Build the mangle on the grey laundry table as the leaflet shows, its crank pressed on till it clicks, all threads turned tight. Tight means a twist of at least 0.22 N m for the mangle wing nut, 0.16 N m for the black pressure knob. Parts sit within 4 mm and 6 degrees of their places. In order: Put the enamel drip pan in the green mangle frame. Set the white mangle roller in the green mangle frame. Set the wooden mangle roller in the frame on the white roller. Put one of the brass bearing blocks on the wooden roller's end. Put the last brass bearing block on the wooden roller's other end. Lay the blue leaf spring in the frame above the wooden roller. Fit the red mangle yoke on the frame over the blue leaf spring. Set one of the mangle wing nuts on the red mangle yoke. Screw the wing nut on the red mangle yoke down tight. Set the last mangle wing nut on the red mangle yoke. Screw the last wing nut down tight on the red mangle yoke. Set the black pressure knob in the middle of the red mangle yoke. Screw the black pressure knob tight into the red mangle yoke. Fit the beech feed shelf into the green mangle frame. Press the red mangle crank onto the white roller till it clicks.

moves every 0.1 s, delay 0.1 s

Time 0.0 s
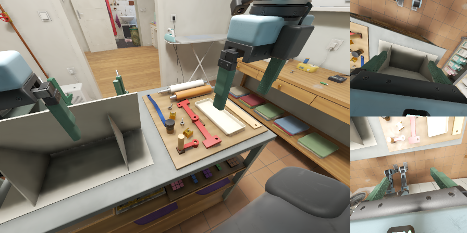C541 R534536308500600501589500546110e608484286 L446543282499600501411500453110e392504229 E473541

hold
R500498500 L500498500e499503503
R500492500e500491496 L500492500e497508508
R500485500e499483494 L500485500e498508511
R500479499501500500500e499478493 L500480499e499503511
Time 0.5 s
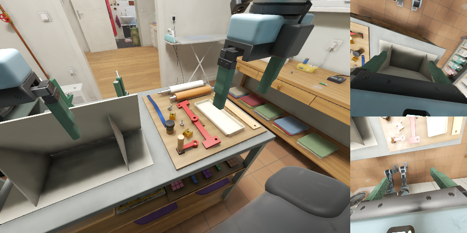C541 R534535308500600501589500546110e607485286 L446542282499600501411500453110e391508231 E473541

R500475499e500476493 L501475499501500501500e502497509
R501475499e499477494 L500475500e503493507
R501478500500500500500e499478495 L500477500e503490505
R500480500e500478496 L500480500e502489503
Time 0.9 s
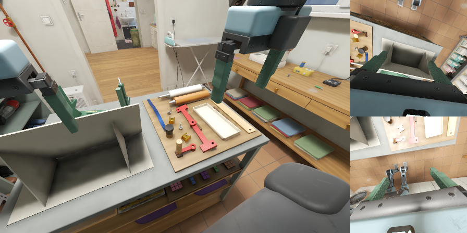C541 R533533310500600502589500546110e606484285 L444540284498600502412500453110e390516237 E473541

R500479500e500476495 L500479500e503487502
R500479500e500476495 L500479499e503486501
R500480500e500477496 L501480499e503486500
R500481500501500500500e500477496 L500481500e503486500
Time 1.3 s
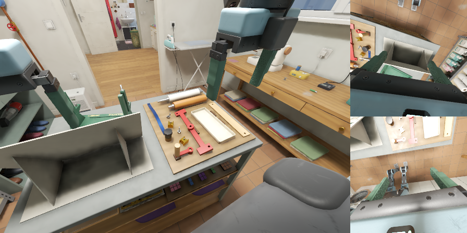C541 R532534313499600502589500546110e604484286 L443541287499600502411500453110e390520241 E473541

R500481500e500476495 L500480500e504486499
R500480500e499475495 L500480500e504485499
R500481500e498475495 L500482500e505486498
R500483501499500500500e498475496 L500484501e505485496
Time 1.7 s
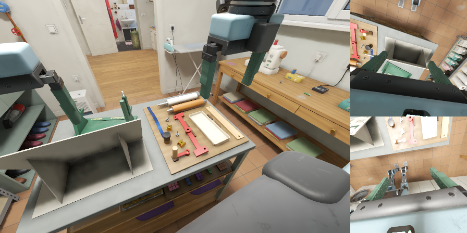C541 R529536318499600502589499546110e601484289 L440543292498600502412499453110e389524246 E473541

R499490501e497477499 L500491502e504486493
R498498502499500500500e497487502 L499499502499500499500
R499502502
L499503501
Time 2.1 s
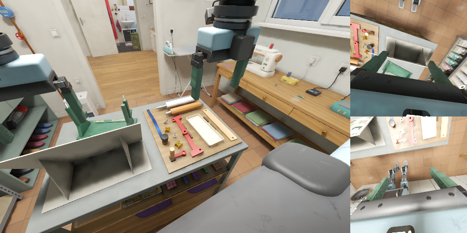C540 R526542324500600501589500546110e597483293 L437548298499600501412500453110e388527249 E473541

hold
R501497499500500500500
hold
B500499498
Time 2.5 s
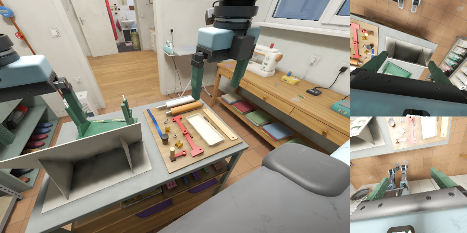C541 R526541324500600500589500546110e597483294 L438548298499600501412500453110e388528249 E473541

B501496494
B503492489
B504488483
B505485477
